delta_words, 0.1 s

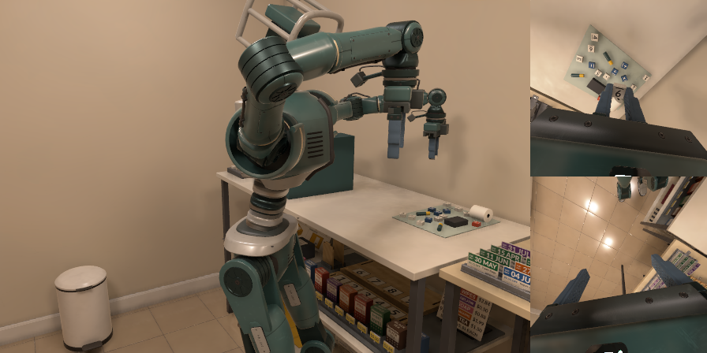R 260 164 879, 0 100 0, 35 0 94, 110. L 611 330 1598, 1 100 0, 61 -1 79, 21. Base. Camera 562, 0 24 97, 100 2 0

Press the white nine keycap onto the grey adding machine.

R right 0 L left 43 up 42 away 26 ccw 8 close 9
